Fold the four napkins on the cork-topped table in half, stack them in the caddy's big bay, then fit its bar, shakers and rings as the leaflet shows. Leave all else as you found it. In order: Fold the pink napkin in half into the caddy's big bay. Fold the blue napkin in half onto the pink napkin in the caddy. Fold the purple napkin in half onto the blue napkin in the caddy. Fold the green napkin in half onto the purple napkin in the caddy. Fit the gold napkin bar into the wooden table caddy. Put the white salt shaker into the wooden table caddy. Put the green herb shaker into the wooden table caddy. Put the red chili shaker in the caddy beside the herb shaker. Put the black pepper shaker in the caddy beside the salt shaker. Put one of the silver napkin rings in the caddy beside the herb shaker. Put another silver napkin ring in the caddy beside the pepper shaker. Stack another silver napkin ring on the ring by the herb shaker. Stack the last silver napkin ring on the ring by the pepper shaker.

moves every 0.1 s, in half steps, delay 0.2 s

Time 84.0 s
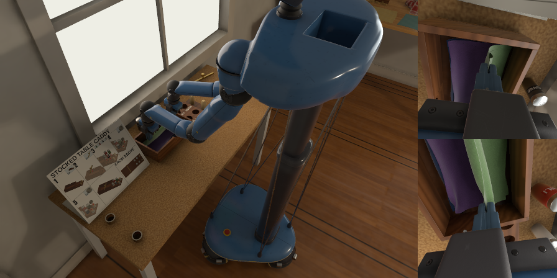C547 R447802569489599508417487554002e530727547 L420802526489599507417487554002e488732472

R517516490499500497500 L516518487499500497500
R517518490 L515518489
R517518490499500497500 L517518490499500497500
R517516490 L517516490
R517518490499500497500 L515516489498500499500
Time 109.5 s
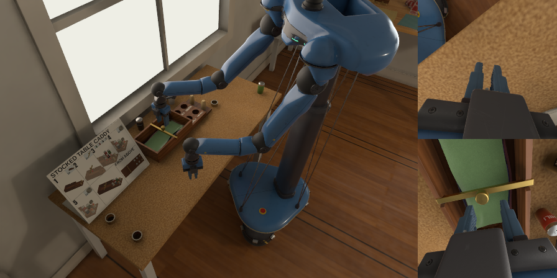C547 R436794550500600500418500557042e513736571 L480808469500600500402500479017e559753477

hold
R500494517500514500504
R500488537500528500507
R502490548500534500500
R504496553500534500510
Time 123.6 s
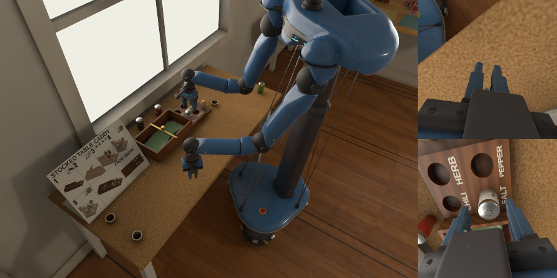C547 R471797584500600500583500445060e549757586 L480808469500600500402500479017e559753477

R513496522500488500500
R524492538500478500500
R530492549500472500500
R535496557500468500503
R539498563500466500500
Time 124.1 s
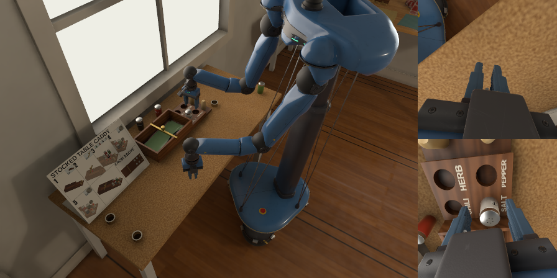C547 R474796590500600500589500455060e551757587 L480808469500600500402500479017e559753477

R541500568501464498500
R543500571501464498500
R544500572500466500500
R544500574500466500500
R544502572503464499500
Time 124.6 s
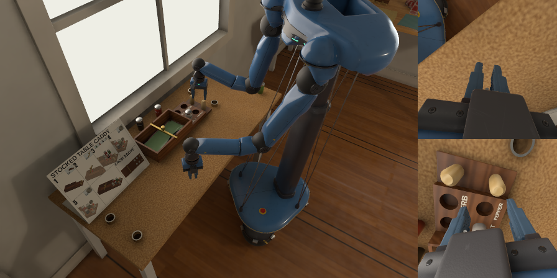C547 R486796608500600499599500487063e560759589 L480808469500600500402500479017e559752477

R544500572503464499500
R547500571501466498500
R551502566500466500500
R553502560500466500500
R559500558501466498500
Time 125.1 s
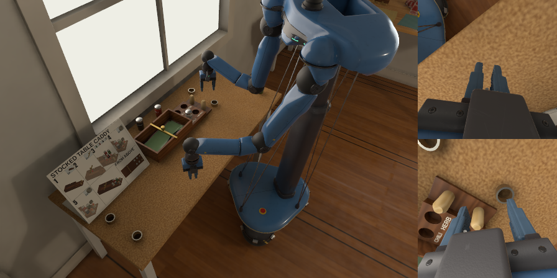C547 R499796628500600499598500521063e565759591 L480808469500600500402500479017e559752477

R565500554501468498500
R569502547501468498500
R575502543501470496500
R577502539500470496500
R578502536499470497500
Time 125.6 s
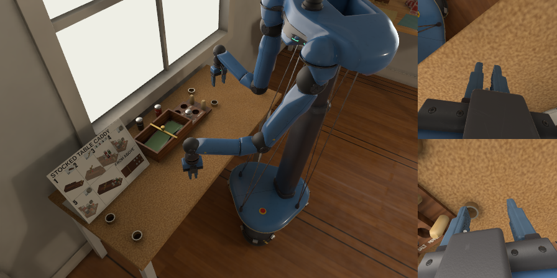C547 R516797643501600499586500551063e569760589 L480808469500600500402500479017e559753477

R581502535499470497500
R582502533500470496500
R582502533500472496500
R582502533500472496500
R580502532500470496500
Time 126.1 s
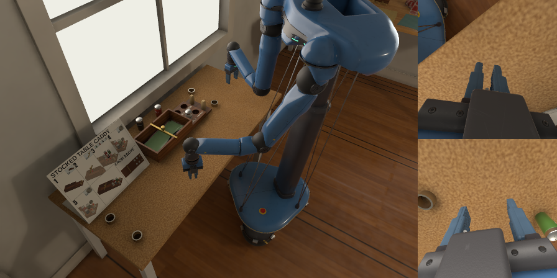C547 R539797653503600498568499573063e572760586 L480808469500600500402500479017e559753477

R579504529500468496500
R578502527500468496500
R574502521500470496500
R570502513499476493500
R568500503497484490500
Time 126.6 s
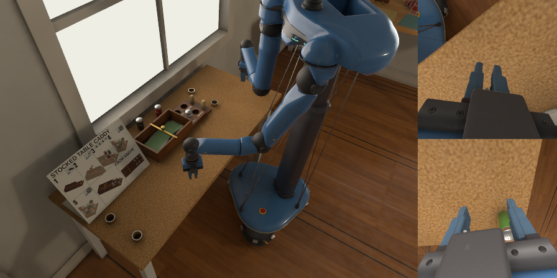C547 R561798661506600498544499590063e572760586 L480808469500600500402500479017e559753477

R564500491496486488500
R562500480494484487500
R564500476494482487500
R560502474494482487500
R544506481496488490500
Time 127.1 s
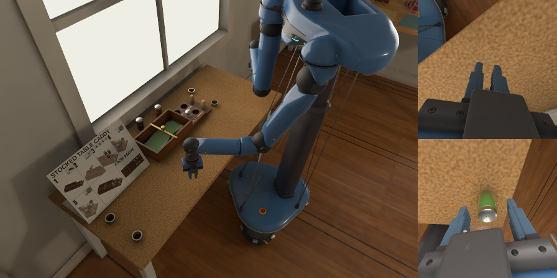C547 R579798659516599496527499596063e572760584 L480808469500600500402500479017e559753477

R525508491499494493500
R512510496
R504510500
R500506500
hold
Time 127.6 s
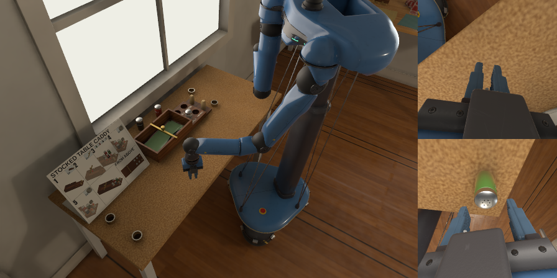C547 R588800656522597495519500598063e572759580 L480808469500600500402500479017e559753477

hold
R500500500
R500508500
R500518500500500500497
R497526501
R497534501
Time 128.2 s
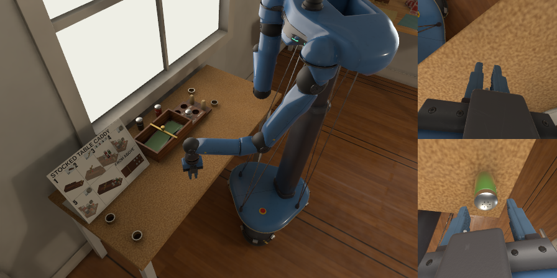C547 R588802656522597495519500598063e572759579 L480808469500600500402500479017e559753477

R500536500
R500532500502500501496
R500526500
R498518499
R498508499
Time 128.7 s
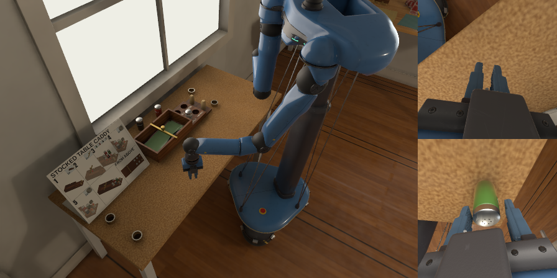C547 R587811656522597496519500598056e572759579 L480808469500600500402500479017e559753477

R500502500
hold
R500500500500500500460
R500498500500500500460
R500498500500500500460
hold
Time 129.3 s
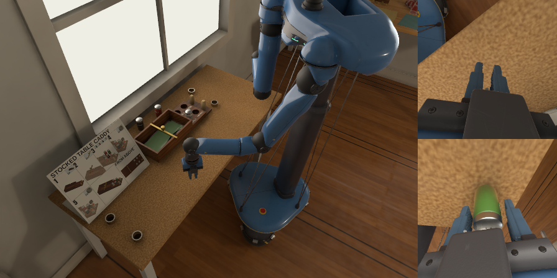C547 R587813656522597496519500598056e572759578 L480808469500600500402500479017e559753477

R500500500500500500460
R502500501500500500490
R502500501500500500490
R500500500500500500490
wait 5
R497492501
R494480500
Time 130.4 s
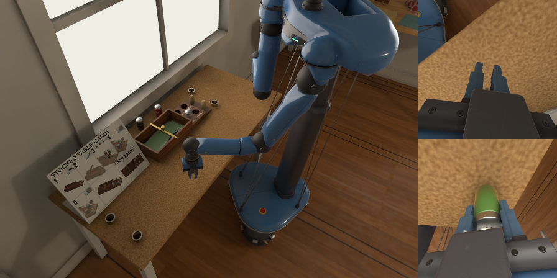C547 R587813656522597496519499598041e572759578 L480808469500600500402500479017e559753477

R487470501
R477466504499502502500
R460472508499508502500
R441482513500512504500
R424488517502516505500
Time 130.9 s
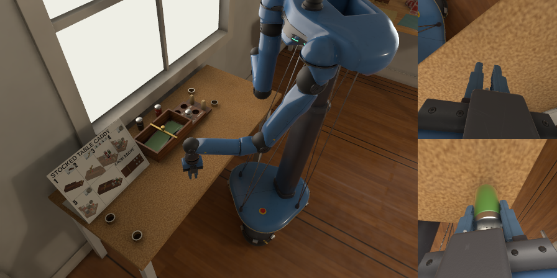C547 R583806656522598496521500598041e572759579 L480808469500600500402500479017e559753477

R415490518501520507500
R413492519501522507500
R411492518503522508500
R411492518503520508500
R412492516501520509500
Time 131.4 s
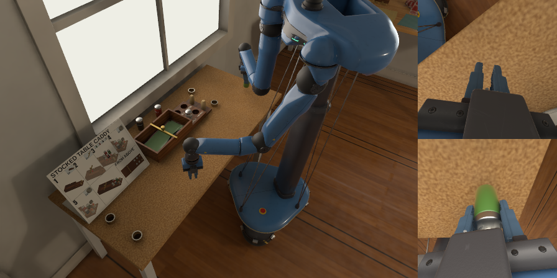C547 R561804661516598494538499593041e572760587 L480808469500600500402500479017e559753477

R411492512501520507500
R410494505501520507500
R409494496500520504500
R408494489499522502500
R408494482499522502500
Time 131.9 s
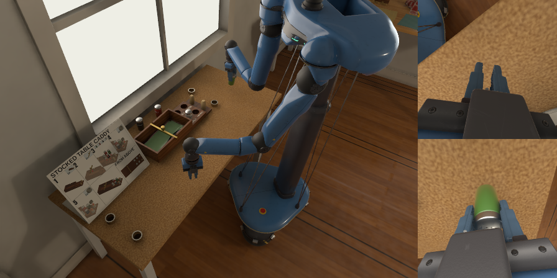C547 R536802664510599494555500584041e567759597 L480808469500600500402500479017e559753477

R410494477500522500500
R411494475498522499500
R410494472497522501500
R410496472497522501500
R412496473498520499500
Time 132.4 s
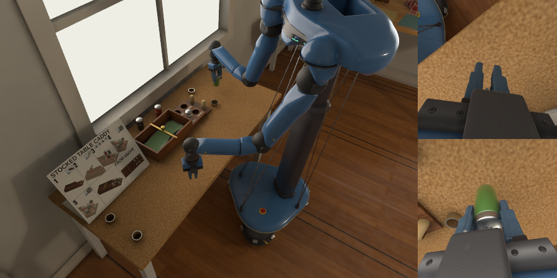C547 R510800658509599491571500570041e558757603 L480808469500600500402500479017e559753477

R412494473498520499500
R411494471498522499500
R411494471498522499500
R413496469499522502500
R416496466497522501500
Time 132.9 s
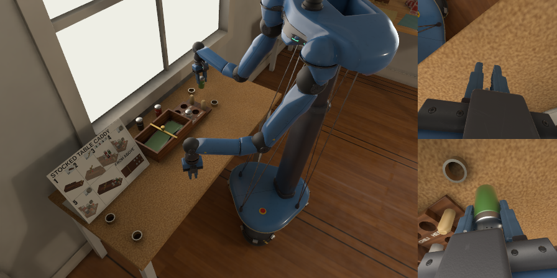C547 R485800649508599487584500554041e545753608 L480808469500600500402500479017e559753477

R422494462498522499500
R433494458498516499500
R444496452496510500500
R454498447496510500500
R461498441494510498500
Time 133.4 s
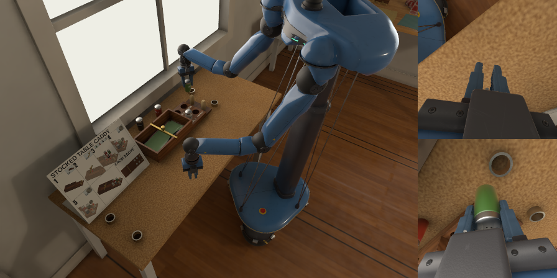C547 R464799639507599484593500538041e531746610 L480808469500600500402500479017e559753477

R467498437494510498500
R471496439494510498500
R483498441496508500500
R498498445497504501500
R515500452498502499500
